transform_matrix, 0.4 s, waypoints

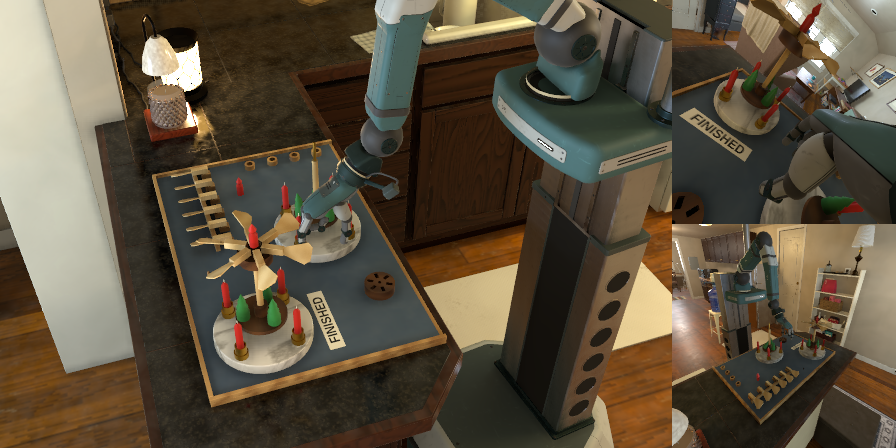R 531 -27 1028, 3 4 -100, 99 -15 2, 42, tips 15 8 124, 15 86 125, 6 43 74. Base. Camera 955 994 2008, -31 -70 -65, -91 41 -1
matrix: 0.149 0.988 0.030 0.531 0.988 -0.150 0.039 -0.027 0.043 0.024 -0.999 1.028; gripper: 0.042; thumb: 0.015 0.008 0.124; index: 0.015 0.086 0.125; middle: 0.006 0.043 0.074
base: 0.000 0.000 0.000

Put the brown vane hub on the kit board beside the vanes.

matrix: -0.077 0.997 0.005 0.453 0.997 0.077 -0.022 0.035 -0.022 0.003 -1.000 0.998; gripper: 0.047; thumb: 0.015 0.004 0.124; index: 0.015 0.089 0.125
